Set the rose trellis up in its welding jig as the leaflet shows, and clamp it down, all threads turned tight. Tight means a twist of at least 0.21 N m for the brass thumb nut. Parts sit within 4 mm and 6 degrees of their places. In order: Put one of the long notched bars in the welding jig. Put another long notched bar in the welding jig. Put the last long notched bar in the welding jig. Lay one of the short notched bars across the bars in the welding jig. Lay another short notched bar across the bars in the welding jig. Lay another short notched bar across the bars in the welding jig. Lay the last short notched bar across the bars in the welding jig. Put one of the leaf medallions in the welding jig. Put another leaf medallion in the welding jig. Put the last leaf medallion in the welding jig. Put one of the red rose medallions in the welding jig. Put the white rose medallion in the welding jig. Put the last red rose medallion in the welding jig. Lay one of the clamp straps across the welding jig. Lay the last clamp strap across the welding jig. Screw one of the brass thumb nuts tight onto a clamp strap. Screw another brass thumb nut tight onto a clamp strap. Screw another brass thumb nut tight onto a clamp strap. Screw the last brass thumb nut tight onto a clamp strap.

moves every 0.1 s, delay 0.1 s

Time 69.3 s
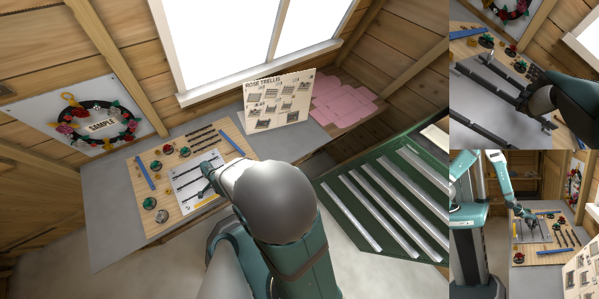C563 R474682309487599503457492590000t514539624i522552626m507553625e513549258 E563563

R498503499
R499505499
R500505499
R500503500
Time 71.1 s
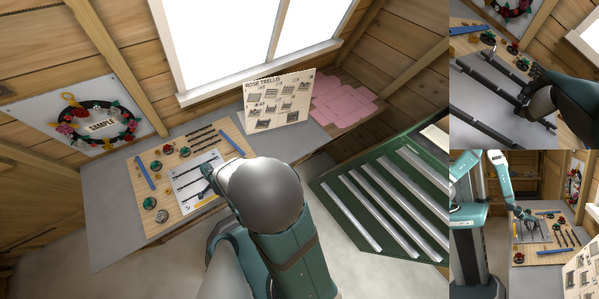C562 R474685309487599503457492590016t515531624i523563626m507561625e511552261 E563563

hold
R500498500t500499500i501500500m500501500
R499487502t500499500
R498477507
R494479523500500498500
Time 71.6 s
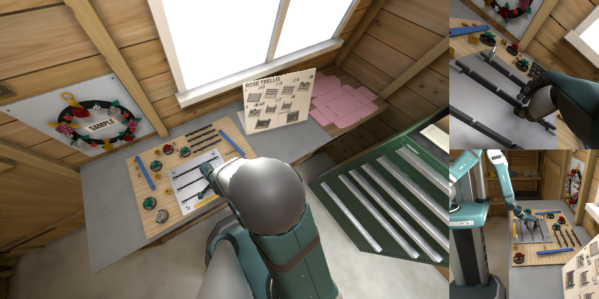C563 R474684309487599503457492590015t515531624i524562625m507562625e512551260 E563563

R489488540500500497500
R486496551499500496500
R486499554499500496500
R487499554500499496500
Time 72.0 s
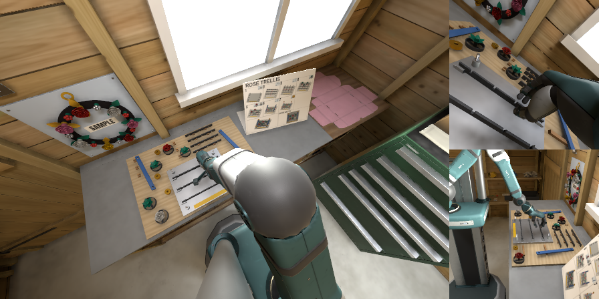C563 R470678323490599502457494590016t515531624i524562625m507562625e513551261 E563563

R487499554501499497500
R487499554500499497500
R487500553500499496500
R487500552500498497500
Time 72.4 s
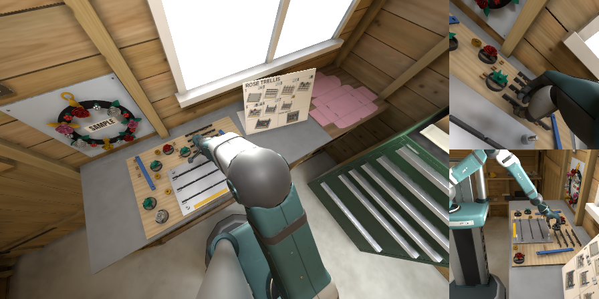C562 R464678346496600501455497589016t515531624i524562625m507562625e511560269 E563563

R488500548501498497500
R490500540501499498500
R493499529500499499500
R497499516
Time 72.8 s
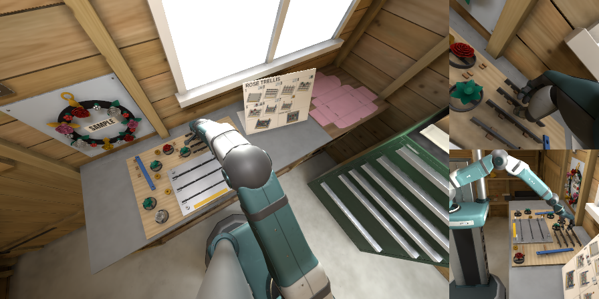C563 R459678365501600500453500588016t515531624i524562625m507562625e509574277 E563563

R499500506501500500500
hold
hold
hold
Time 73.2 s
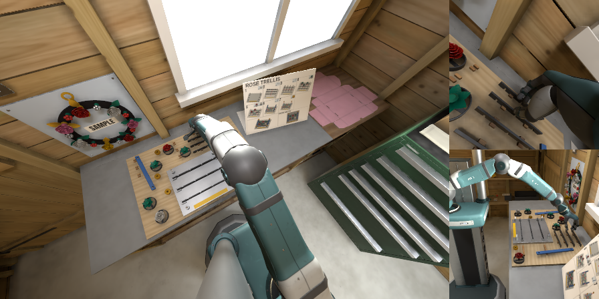C562 R458678370501600501453500588016t515531624i524562625m507562625e509577279 E563563

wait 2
R501507500
R502515500
R502518500
R501516500
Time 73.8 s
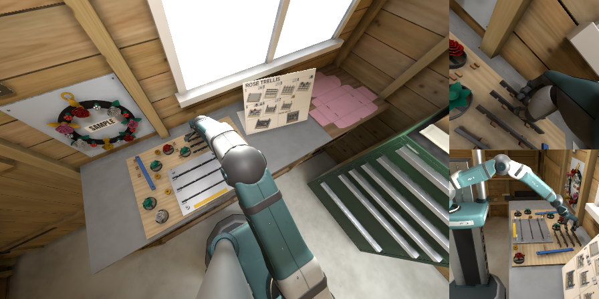C562 R459681370501600501453500588016t515531624i524562625m507562625e508579280 E563563

R501514500
R501512500
R500507500
hold
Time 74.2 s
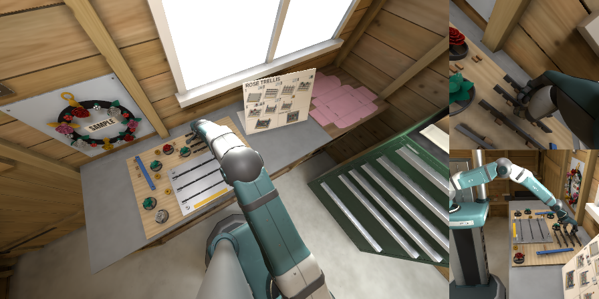C563 R459687370501600501453500588016t515531624i524562625m507562625e508583281 E563563

hold
Rt500505500i500495500m500496500
hold
Rm500495500
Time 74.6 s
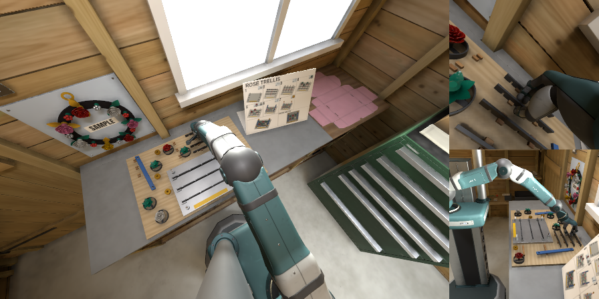C562 R459687370501600501453500588012t515533624i524560625m507561625e508583281 E563563

Rt500504500i500495500m499495500
Rt500504500i500495500m499495500
Rt500504500i500495500m500495500
Rt500504500i499495500m500495500
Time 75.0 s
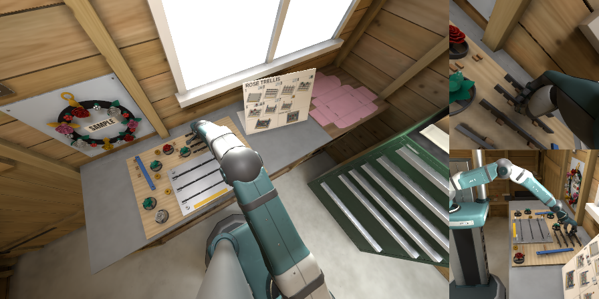C562 R459687370501600501453500588002t515537624i524555626m506555625e508583281 E563563

Rt500504499i499498499m500499499
Rt501511495i498495497m499497497
Rt502519493i498492496m499494496
Rt502519492i498490496m499492496
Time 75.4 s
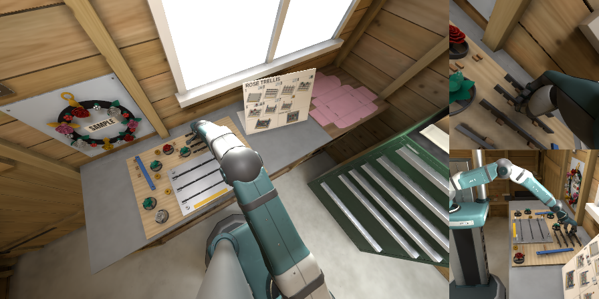C562 R459687370501600501453500588000t515539624i524554625m506554625e508583281 E563563

Rt502517493
Ri497490496m500491496
hold
hold
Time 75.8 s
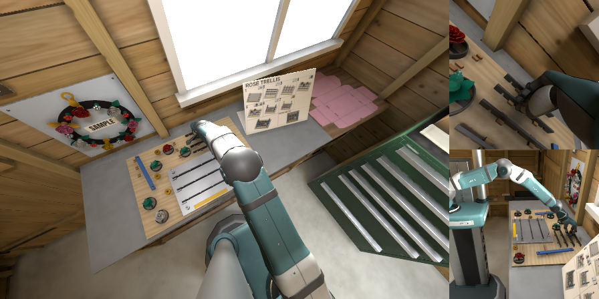C562 R459687370501600501453500588000t515540624i524553625m506554625e508583281 E563563

R500497500
R500495500
R500491500
R501487499
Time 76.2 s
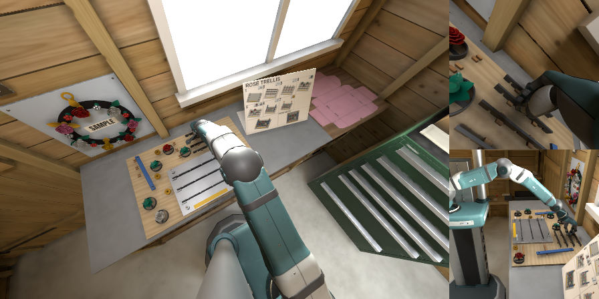C563 R459686370501600501453500588000t515540624i524553625m507554625e508583281 E563563

R501477500
R500467499
R500458497498502501500
R501456492495505502500
